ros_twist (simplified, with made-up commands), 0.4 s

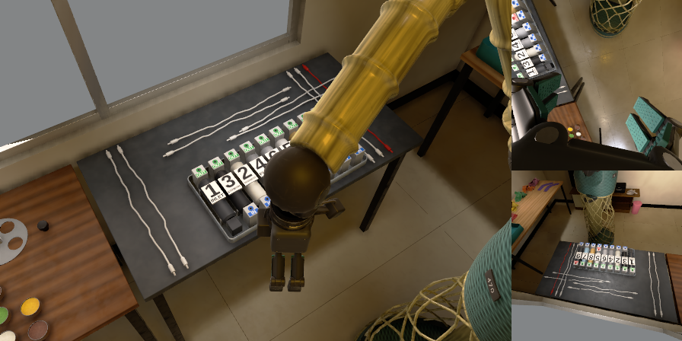R 635 6 607, 0 0 -100, 0 100 0, 112. Base. Camera 691 316 1295, 0 -58 -82, -100 -2 2

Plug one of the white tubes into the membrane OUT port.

twist: {linear: {x: -0.001, y: -0.001, z: 0.000}, angular: {x: 0.00, y: 0.00, z: 0.00}}
gripper: {position: 0.112}
cmd_vel: {linear: {x: 0.126, y: 0.000}, angular: {z: -0.002}}
